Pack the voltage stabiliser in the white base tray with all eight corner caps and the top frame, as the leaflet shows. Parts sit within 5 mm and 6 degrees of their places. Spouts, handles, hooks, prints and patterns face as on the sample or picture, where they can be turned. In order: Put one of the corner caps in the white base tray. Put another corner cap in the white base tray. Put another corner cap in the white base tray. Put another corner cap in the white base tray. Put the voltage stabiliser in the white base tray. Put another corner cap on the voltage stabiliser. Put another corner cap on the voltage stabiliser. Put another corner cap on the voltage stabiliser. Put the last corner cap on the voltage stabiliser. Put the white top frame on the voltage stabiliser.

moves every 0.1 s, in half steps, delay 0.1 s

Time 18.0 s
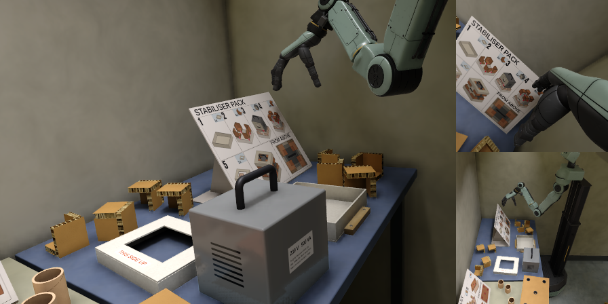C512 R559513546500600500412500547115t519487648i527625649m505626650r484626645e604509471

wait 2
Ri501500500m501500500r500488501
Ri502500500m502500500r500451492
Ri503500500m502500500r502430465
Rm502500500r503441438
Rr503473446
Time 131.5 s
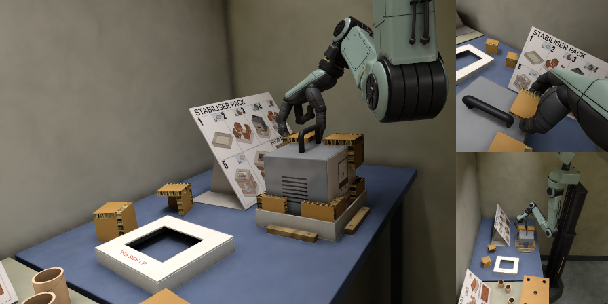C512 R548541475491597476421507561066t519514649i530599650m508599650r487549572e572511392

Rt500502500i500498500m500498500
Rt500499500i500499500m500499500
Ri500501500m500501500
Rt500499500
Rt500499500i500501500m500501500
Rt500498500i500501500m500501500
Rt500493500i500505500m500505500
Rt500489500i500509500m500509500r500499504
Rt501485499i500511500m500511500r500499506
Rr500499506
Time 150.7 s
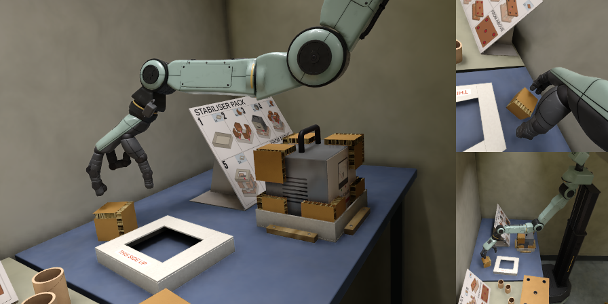C512 R436555450502600503400502507095t520499649i531613650m508613650r487549579e544494417

R472516503497512505500
R488514502
R496512503500502502500
R500508502
hold
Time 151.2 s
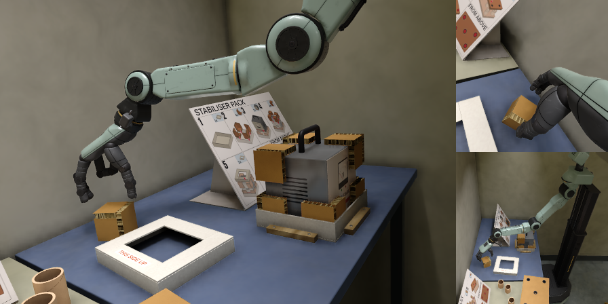C512 R428560450500600500401501516095t520499649i531613650m508613650r487549579e537489419

R502502502
hold
hold
R502508502t500502500i500499500m500497500
R502518502t500505500i500495500m500494500
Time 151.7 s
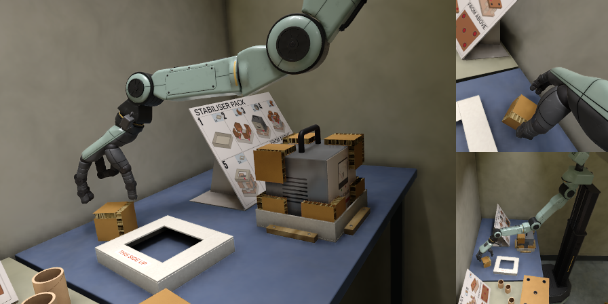C512 R428560451500600500401500516095t520499649i531613650m508613650r487549579e537489419

R502526502t500508500i500492500
R500528502502500502500t499509500i500491500m500495500
R502526500t499503500i500497500m500495500
R502518498t500503500i500497500
R500510500t500501500i500500499m500499500
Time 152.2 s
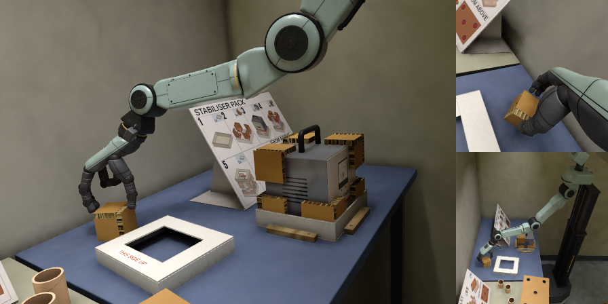C512 R429567451500600501401500516077t519508649i531604650m508604650r487549579e537488419

Rt500503500i500498500m500499500r500500497
R498502500t500500499m500499500r500500501
Rt500501500i500498500r500500501
Rt500503500i500498500m500497500r500500499
Rt500501500i500501500m500499500r500500501
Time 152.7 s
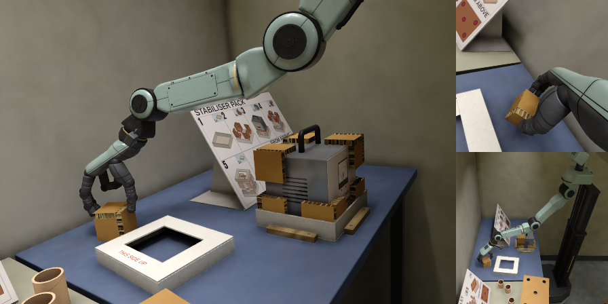C512 R429568451500600501401500516073t520510649i531602650m508603650r487548579e536488419

Rt500501500i500499500m500499500r500500501
Rt500504500i500495500m500496500
Ri500496500m500495500
Rt500499500i500500499m500495500
Rt500502500i500499500m500499500
Rt500505500i500498500r500500497
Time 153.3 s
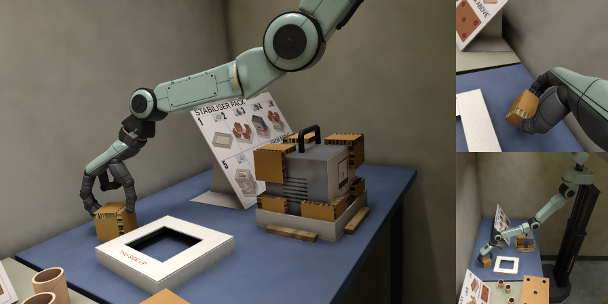C512 R429568451500600501401500516068t519511649i531599650m508598650r487549580e536488419

R502496500t500506500r500500496
R502484500m500499500
R504470499m500498500r500500497
R518458497500502500500i500497500r500500497
R534450496500506500500r500501497
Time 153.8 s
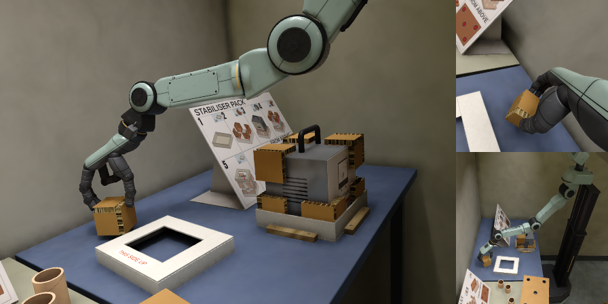C512 R430562451499600501401499517067t519513649i531599650m508599650r487549575e540491418

R544448495500508500500
R552450493498508498500
R558452492498508498500
R563450489500510498500
R571446488500512498500
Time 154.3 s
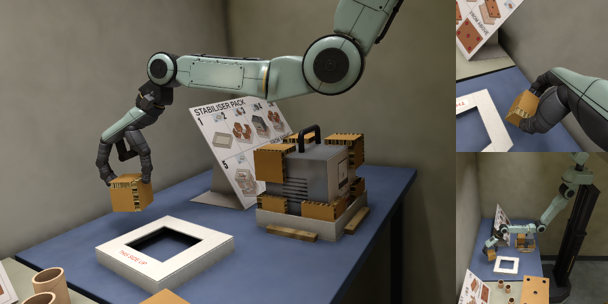C512 R443549449499600500403499524066t519513649i531598650m508599650r487550573e552499413

R579444488500512498500
R585444489500512498500
R589444487500514498500
R591448486500514498500
R593452488500514498500
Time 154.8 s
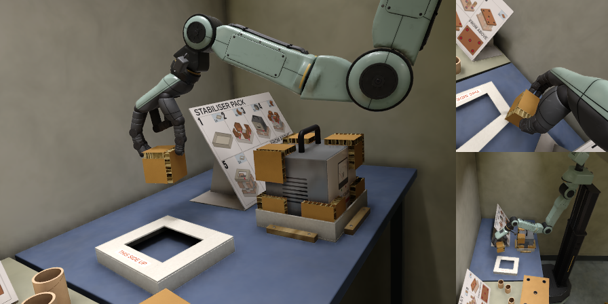C512 R469532445498600501407498537066t519513649i531598650m508599650r487550573e572508406

R595454488499516496500
R597458485497516496500
R599462485498514498500
R599466487500514498500
R599470487499516496500
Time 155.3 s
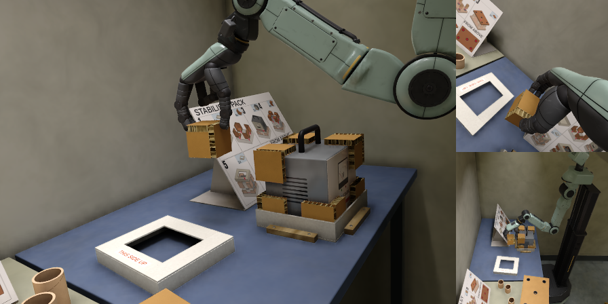C512 R496520442498600501414498550066t519513649i531598650m508599650r487550573e589512398

R591474486499516496500
R575480489500512498500
R556488493500508498500
R536494496499506496500
R520496497
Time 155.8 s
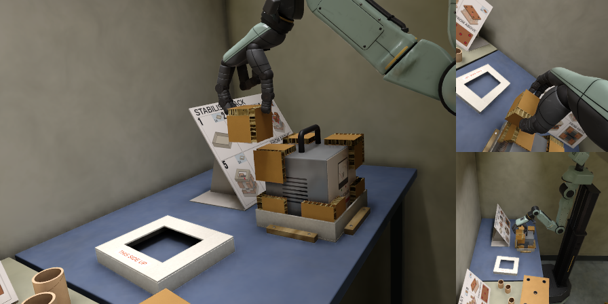C512 R515515439499600501420499559066t519513649i531598650m508599650r487550573e601512392

R512498498500502498500
hold
R502500500
hold
hold
hold
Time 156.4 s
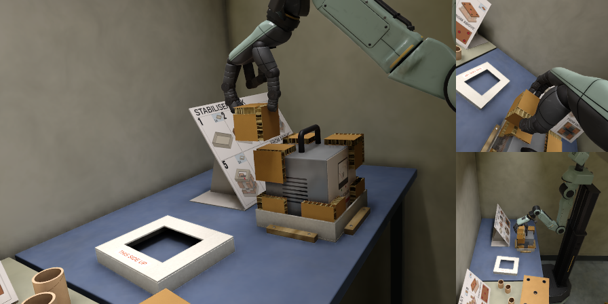C512 R516515438500600501420500560066t519513649i531598650m508599650r487550573e601512392

Rt501505500i499498500m500498499r500500499 B495500500
B483500500
B469500500
B458500500
R511494494 B452500500
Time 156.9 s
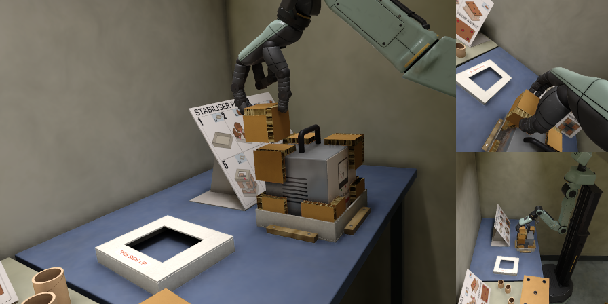C512 R526515432500600500420500560066t520513649i530598650m508599649r487550572e612512386

B450500499
B454500499
B461500500
B471500500
B484500500
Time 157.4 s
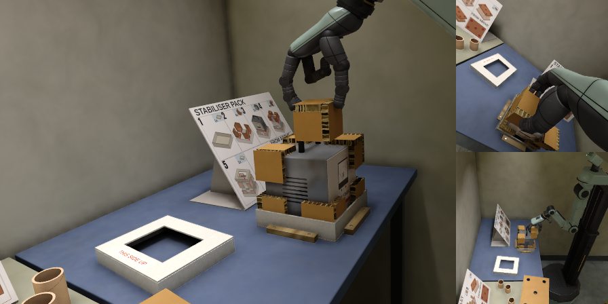C512 R546515420500600501420499560066t520513649i530598650m508599649r487550572e629512375

hold
hold
hold
hold
hold
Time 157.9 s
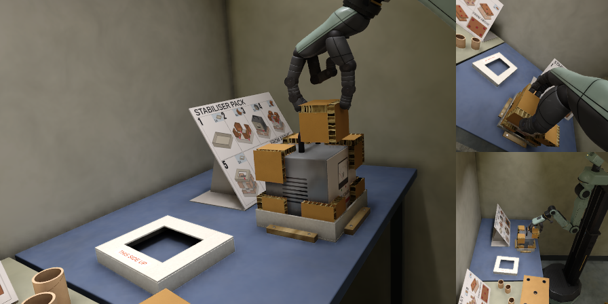C512 R547515420500600501420500560066t520513649i530598650m508599649r487550572e633512373

hold
hold
hold
hold
R500510500e500510500
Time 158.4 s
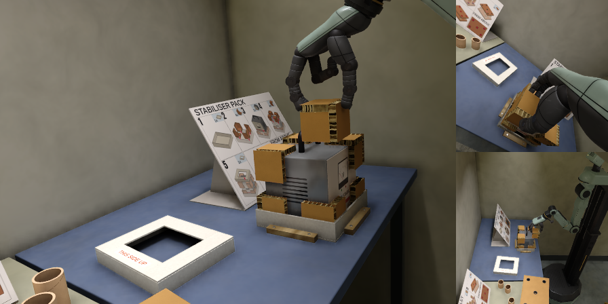C512 R547515420500600501420500560066t520513649i530598650m508599649r487550572e633512373

R502526500e500526500
R502540500e502538500
R500548500e506542497
R498548500e506542497
R500544500e504540497
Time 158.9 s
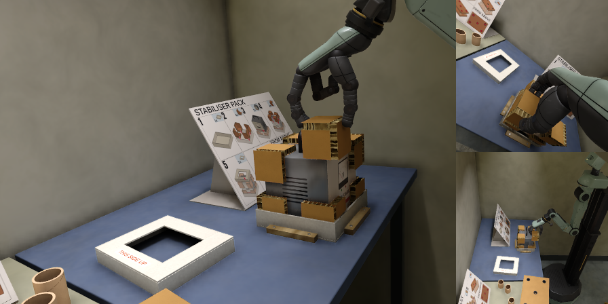C512 R548525420500600501420500560066t520513649i530598650m508599649r487550572e634519372

R502536500t499504500i500498500m500498500e498540500
R500522500e491536506
R500506500
hold
hold
